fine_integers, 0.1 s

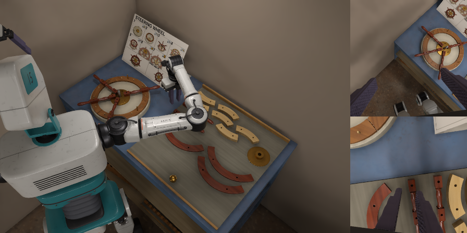R 281 -576 127, 0 1 -100, 14 -99 -1, 28. L 417 51 529, 27 -25 -93, -23 -95 19, 128. Base. Camera -639 -185 1311, 55 -24 -80, -39 -92 0
28053,-57602,12651,-31284,-2136,-20,2815,41671,5147,52944,28697,-2994,4411,12800,0,0,0

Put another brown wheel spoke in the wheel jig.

25434,-63324,11651,-31135,-4323,48,2815,41699,5154,52929,28700,-2988,4406,12800,1,2,4
